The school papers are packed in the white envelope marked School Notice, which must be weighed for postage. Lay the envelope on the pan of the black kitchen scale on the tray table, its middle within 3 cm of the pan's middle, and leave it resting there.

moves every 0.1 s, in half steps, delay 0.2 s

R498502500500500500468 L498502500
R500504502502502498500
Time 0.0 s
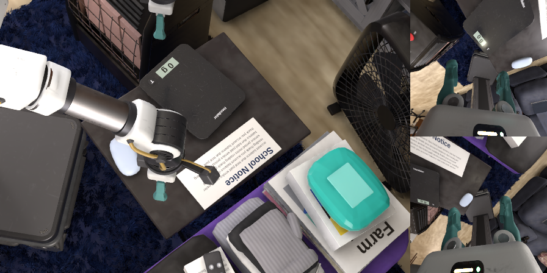C569 R491755327500600500486500401072e423667333 L488763416500600500486500401072e429661421

R504510504504504498500
R508522510510508494500
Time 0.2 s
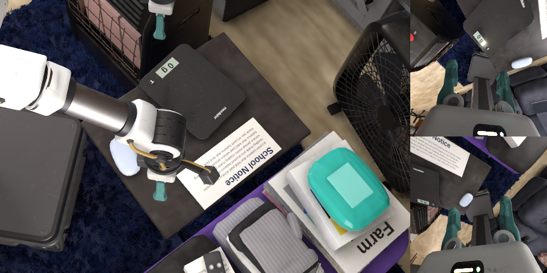C569 R492755327500600500486500401070e423667333 L488763416500600500486500401072e429661421

R516534514516512492500
R524546520522518488500
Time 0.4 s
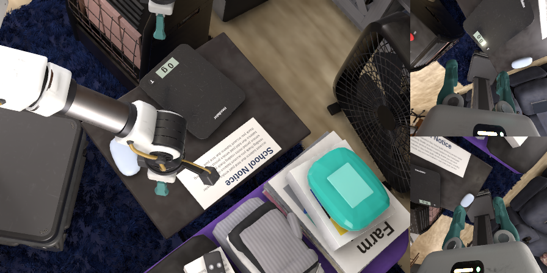C569 R492757328501600503484503401040e424668333 L488763416500600500486500401072e429661421

R530556526526522484500
R532562530530524482500
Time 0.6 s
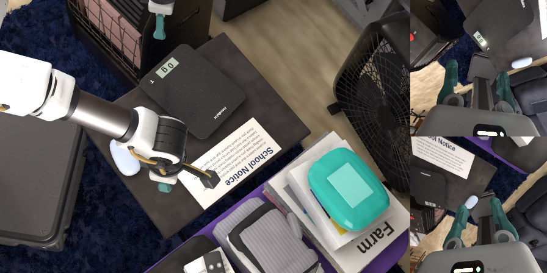C569 R495761330505599509479510403040e425670331 L488763416500600500486500401072e429661421

R534562530530524482500
R534560528530524482500
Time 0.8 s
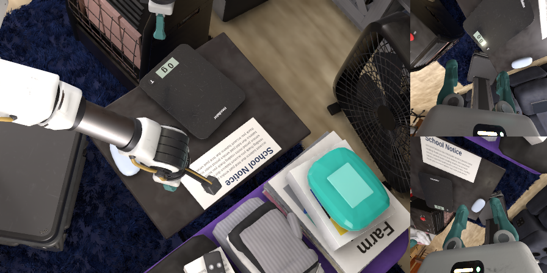C569 R498766333511598517473520406040e427673329 L488763416500600500486500401072e429661421

R534560528530526482500
R534560528532526482500
